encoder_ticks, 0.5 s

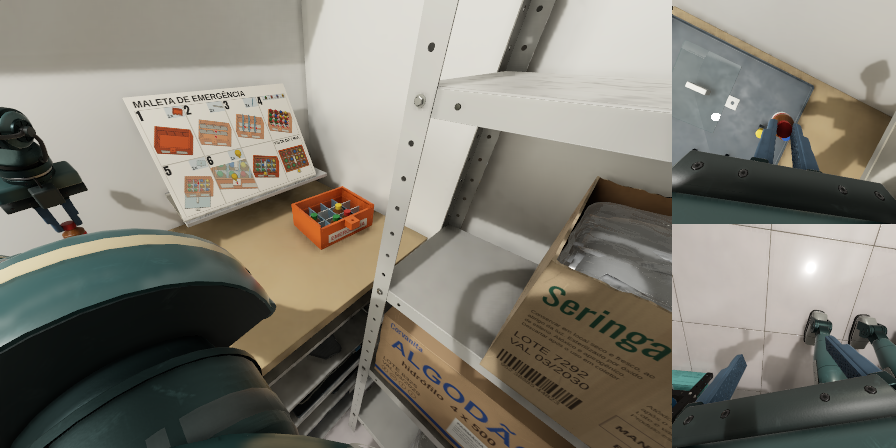R joints -58 4 8 81 -158 25 -39, -104 -301 478, -1 0 -100, -31 95 0, 110. L joints 61 141 -84 83 -78 69 -135, -20 761 1018, -5 28 -96, 98 19 0, 20. Torso joints 370. Base. Head 46 35. Camera 90 63 1315, 57 58 -58, 72 -70 0
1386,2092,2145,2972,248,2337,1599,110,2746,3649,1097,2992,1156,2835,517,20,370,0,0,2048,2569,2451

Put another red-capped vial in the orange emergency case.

1386,2091,2145,2972,248,2337,1599,110,2673,3670,1204,3283,1127,2824,772,0,370,0,0,2048,2567,2451
